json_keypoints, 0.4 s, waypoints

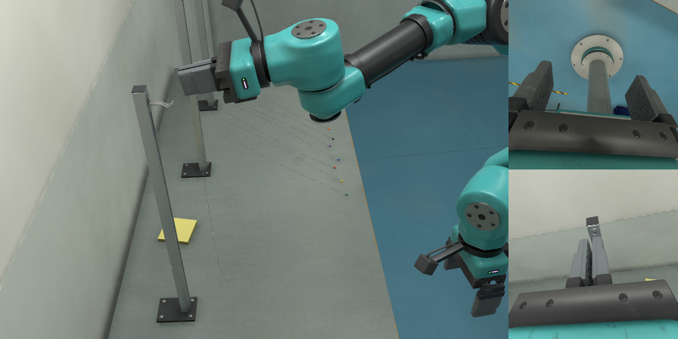R 930 -44 541, 97 -17 -18, -17 -99 -1, 4. L 512 138 181, 0 0 -100, 0 -100 0, 94. Camera 930 704 942, -9 -78 -62, -98 16 -6
{"right": {"points": [813.2, -24.6, 562.6, 931.6, -32.8, 541.2, 927.5, -56.2, 541.0]}, "left": {"points": [511.8, 138.5, 300.7, 511.7, 81.4, 180.8, 511.8, 195.4, 180.7]}}

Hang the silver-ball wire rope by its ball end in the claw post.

{"right": {"points": [827.1, -26.7, 554.3, 945.2, -36.9, 532.8, 941.7, -56.8, 532.6]}, "left": {"points": [511.9, 138.5, 300.7, 511.8, 81.4, 180.7, 511.8, 195.4, 180.6]}}
